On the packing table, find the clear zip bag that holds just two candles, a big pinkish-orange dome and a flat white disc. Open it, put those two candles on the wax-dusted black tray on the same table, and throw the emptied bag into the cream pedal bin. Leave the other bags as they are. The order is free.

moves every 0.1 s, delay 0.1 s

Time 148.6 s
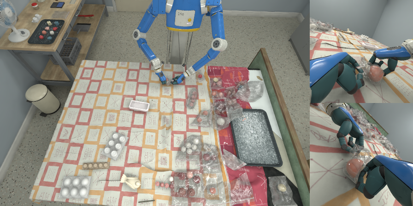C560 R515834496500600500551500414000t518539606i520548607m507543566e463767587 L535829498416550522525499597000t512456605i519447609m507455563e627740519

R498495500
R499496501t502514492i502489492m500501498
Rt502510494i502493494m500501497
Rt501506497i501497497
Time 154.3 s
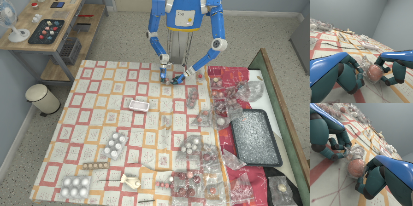C560 R517833503500600500479500402000t518536606i520550607m507543571e492781605 L535829498416550522525499597000t512456605i519447609m507455563e627740519

Rm500500497
Rt501510496m500500497
Rm500500497
Rm500500497
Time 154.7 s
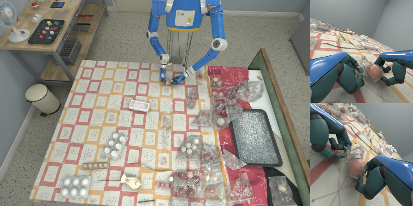C560 R517833503500600500479500402000t518537606i520550607m507544568e491781605 L535830498416550522525499597000t512456605i519447609m507455563e627740519

Rt501510495i501491494m500500497
Rm500500497
Rt501511494i501490493
Rm500501498
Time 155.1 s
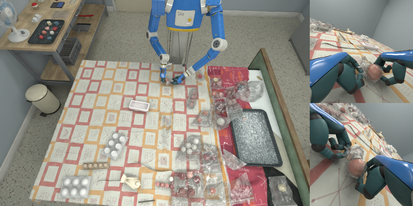C560 R517833503500600500479500402000t518537606i520550607m507544564e491781605 L535830498416550522525499597000t512456605i519447609m507455563e627740519

hold
Rm500501499
Rt501509495i501491494
hold
hold
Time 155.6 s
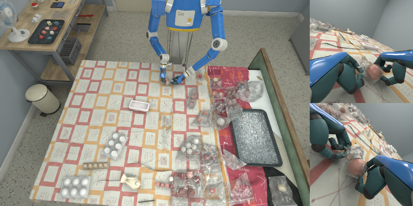C560 R517833503500600500479500402000t518537606i520550607m507545563e491781605 L535830498416550522525499597000t512456605i519447609m507455563e627740519

hold
Rt501510495
Rt501511495i502490494
hold
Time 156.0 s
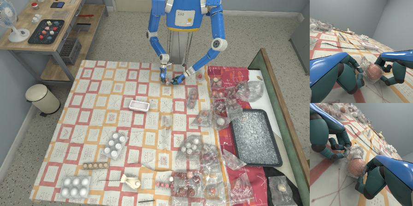C560 R517833503500600500479500402000t517537606i519550608m507545563e491781605 L535830498416550522525499597000t512456605i519447609m507455563e627740519

R500497501500500502500t501511494i502489493
R500493500501500506500t502512493
R500490500501500509500i503488492
R499489500501500510500t502513493
R499490500502500509500
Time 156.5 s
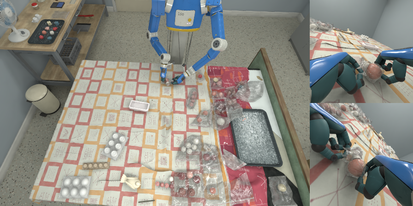C560 R516831503492600501479500402000t517537606i519550608m507545563e493781604 L535830498416550522525499597000t512456605i519447609m507455563e627740519

R500489500502500509500t502514492i503488491
R500489500502500509500i503487491
R499490501502500509500
R499490500501500510500t502515491i503487490e500500489
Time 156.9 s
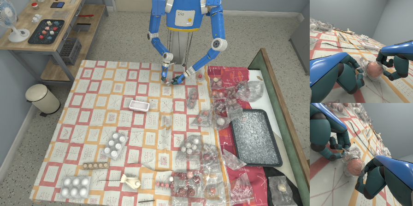C560 R516827503478597505479500402000t517537606i519550608m507545563e495781600 L535830498416550522525499597000t512456605i519447609m507455563e627740519

R499490500501501510500i503486490e497499486
R499492501502501507500t502516491e497499488
R499495501501500503500
Rt502516490i503485489
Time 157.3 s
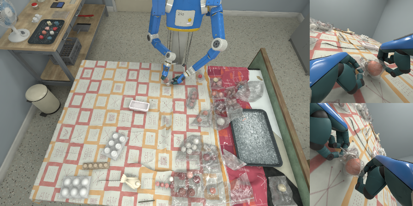C560 R515823503467594507478500402000t517537606i520550608m507545563e493781596 L535830498416550522525499597000t512456605i519447609m507455563e627740519

Rt502517490
hold
Rt503517489i504484488
Rt503518489 Lt506494497i501506495m500501501
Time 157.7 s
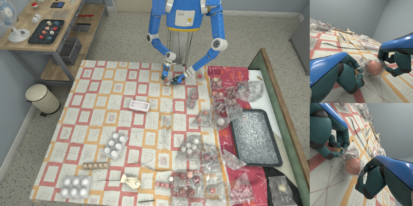C560 R514823503467594507479500402000t517537606i520550608m507545563e493781596 L535829498416550522525499597000t512456605i519447609m507455563e627740519

Lt506504500i500497497m500501505
Ri504483487 Lt506513501i499489499m500501509
Rt503519488 Lt504516503i498487500m500501505
Lt501513502m500500502
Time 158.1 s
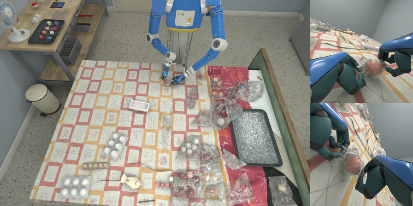C560 R514823503467594507479500402000t517537606i519550608m507545563e493781596 L535830498416550522525499597000t516461606i519443607m507456568e627740519

Ri504482486 Lt500505500m500500504
Rt503520487 Li500499500
hold
hold
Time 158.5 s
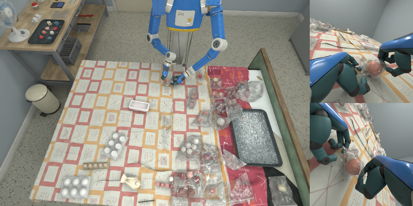C560 R514823503467594507479500402000t517537606i519550608m507545563e493781596 L535830498416550522525499597012t517472607i517434608m507456574e627740519

R502496500500500502500 L506495500
R503493499501500504500 L512492500
R504492499501500505500e501499489 L515491499
R504492499501500505500e498498487 L515492499
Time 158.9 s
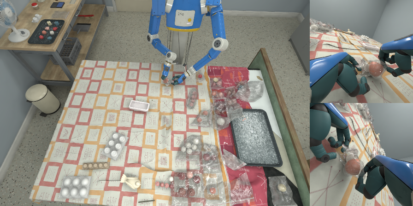C560 R515822503463593508479500402000t517537606i519550608m507545563e494781594 L538828498416550522524499597012t517472607i517434608m507456574e630737518

R503492499501500505500e496497486 L515491499
R503492499501500505500e497497486 L515491499
R503493499501500505500e500498488 L514491499
R503493499501500504500 L513492499
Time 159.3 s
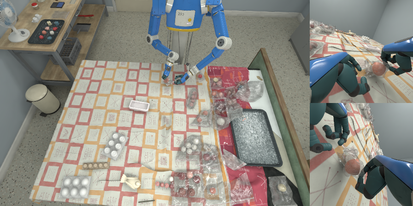C560 R516819502457590509479500402000t517537606i519550608m507545563e493780590 L544825497416550522524499597012t517472607i517434608m507456574e634734517

R502494500 L509494500
R501497501500500501500
hold
hold
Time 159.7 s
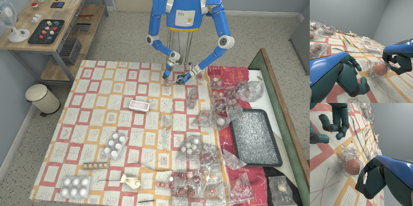C560 R517818502454588510479500402000t517537606i519550608m507545563e493780588 L547823496416550522525499597012t517472607i517434608m507456574e637732517

R500498500
L500499501
hold
hold
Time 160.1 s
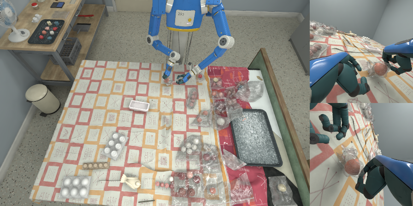C560 R517818502454588510479500402000t517537606i519550608m507545563e494780588 L547823496416550522525499597012t517472607i517434608m507456574e637732517

L499499501
hold
L500499501
hold
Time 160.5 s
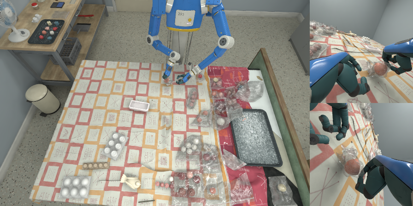C560 R517818502454588510479500402000t517537606i519550608m507545563e494780588 L547823496416550522525499597012t517472607i517434608m507456574e637732517

hold
R501498501499498503500
R502496500498494506500
R503495500498492509500
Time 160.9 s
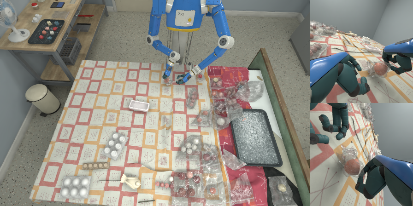C560 R517818502452587509480499402000t517537606i519550608m507545563e493780587 L547823496416550522525499597012t517472607i517434608m507456574e637732517

R503494500498491510500
R502495500498491510500
R502495499498491509500
R503495499498491509500
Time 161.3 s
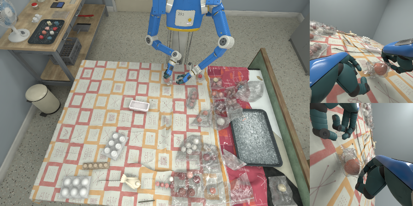C560 R518816501440580500493495400000t517537606i519550608m507545563e491779586 L547823496416550522525499597012t517472607i517434608m507456574e637732517

R503495500498491509500
R503495500498491509500
R503495500498492509500
R502495500498492510500
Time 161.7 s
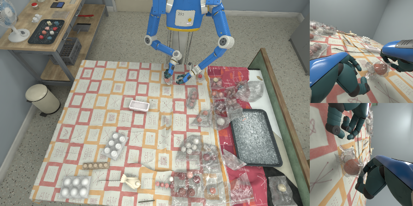C560 R519814500431571490507493401000t517537606i519550608m507545563e488778585 L547823496416550522525499597012t517472607i517434608m507456574e637732517

R502495500498491510500
R502495500498491509500
R502495500498491509500
R502496500498491509500
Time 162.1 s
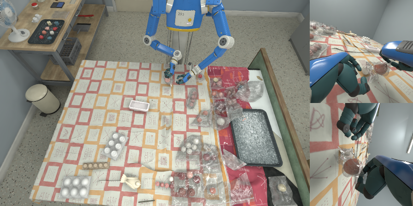C560 R519812499423560479520492402000t518537606i519550608m507545563e486777584 L547823496416550522525499597012t517472607i517434608m507456574e637732517

R502496500499491510500e491496492
R502495499499491510500
R502495499498491509500
R502496500498491509500
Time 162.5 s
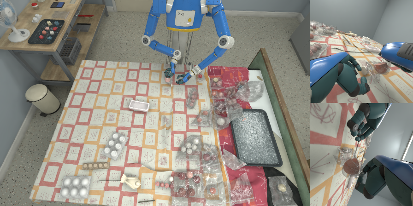C560 R520810498419547466535495407000t518538606i519550608m507545563e481775581 L547823496416550522525499597012t517472607i517434608m507456574e637732517

R501496500498491509500
R501495500498492509500
R502495500498492509500
R501496500498494507500
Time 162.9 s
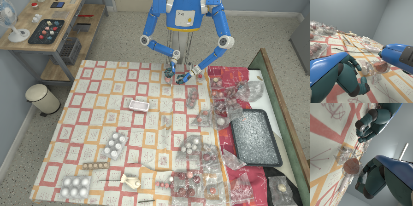C560 R521808497418535455547498412000t518538606i519550608m507545563e478774580 L547823496416550522525499597012t517472607i517434608m507456574e637732517

hold
R500499501500499501500
hold
hold
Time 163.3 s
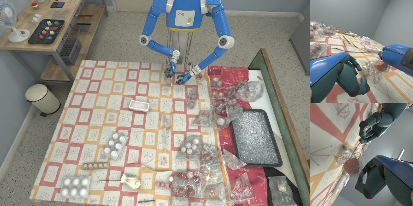C560 R521808497418531451551500414000t518538606i519550608m507545563e477773580 L547823496416550522525499597012t517472607i517434608m507456574e637732517

R491496503503503495500
R483494506505505491500
R480496507506506489500
R481498507506506488500
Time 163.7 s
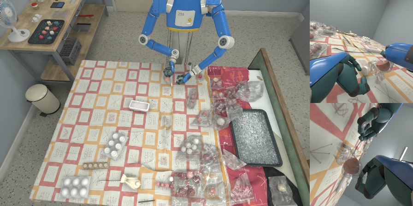C560 R517807498419540457547500412000t518538606i519550608m507545563e473772583 L547823496416550522525499597012t517472607i517434608m507456574e637732517

R482501507506505487500
R483503506506505486500e485494508
R484506505507505485500
R485507504507505485500
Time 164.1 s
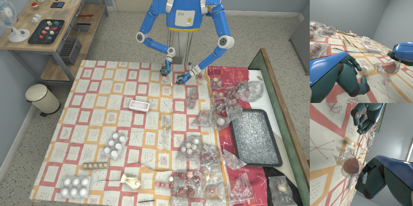C560 R510809501425556466541499409000t518538606i519550608m507545563e469771587 L547823496416550522525499597012t517472607i517434608m507456574e637732517

R485509505507505484500
R486509506506505483500
R486509505506505484500
R486509505506505484500
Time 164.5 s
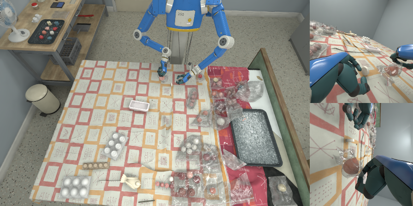C560 R504814503440577478533499406000t518538606i519550608m507545563e462768593 L547823496416550522525499597012t517472607i517434608m507456574e637732517

R486509504506505483500 L500499501
R487509504506505483500
R488509503505505483500
R489510503504504483500
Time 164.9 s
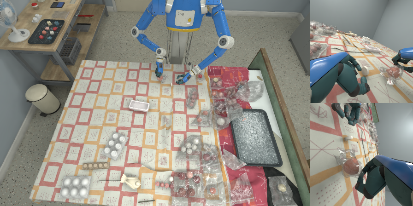C560 R499819505460591489526500403000t518538606i519550608m507545563e457765598 L547823496416550522525499597012t517472607i517434608m507456574e637733517

R491510503504504483500
R491510503504504483500
R491509502504504482500e488489505
R490510502503504482500e488488504
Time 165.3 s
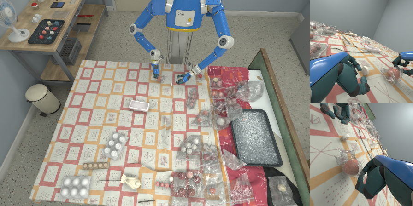C560 R496824507483598496520499402000t518538606i519550608m507545563e453761601 L547823496416550522525499597012t517472607i517434608m507456574e637733517

R491510502503504483500e489489503
R491511503504505483500
R491511503504505483500
R492510502503504484500
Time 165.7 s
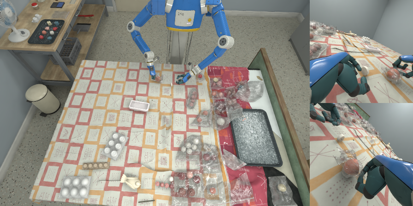C560 R493829507505600500514499401000t518538606i519550608m507545563e449758602 L547823496416550522525499597012t517472607i517434608m507456574e637733517

R494505501502502490500
R498501501501501496500
hold
hold
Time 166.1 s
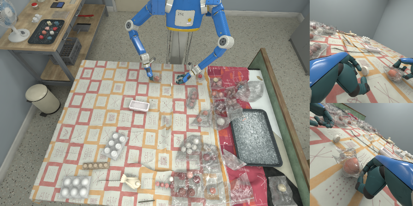C560 R491832508521598502510500400000t518538606i519550608m507545563e447755602 L547823496416550522525499597012t517472607i517434608m507456574e637733517

R501498501
hold
hold
R501498500
